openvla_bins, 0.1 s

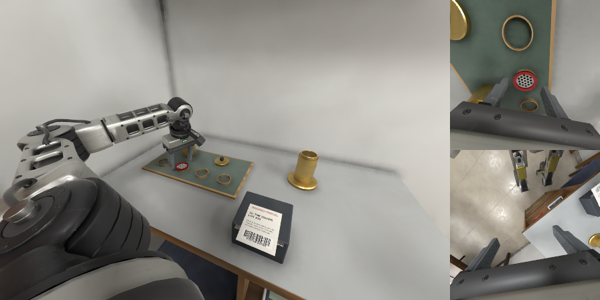R 303 96 3, 0 87 49, -62 -38 68, 110. L -167 41 622, -14 79 60, -70 35 -62, 67. Base. Head 52 29. Camera 388, 0 -87 -49

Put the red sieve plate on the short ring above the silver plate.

128 128 128 128 128 128 255 128 131 130 128 128 128 154 128 128 128 128 128
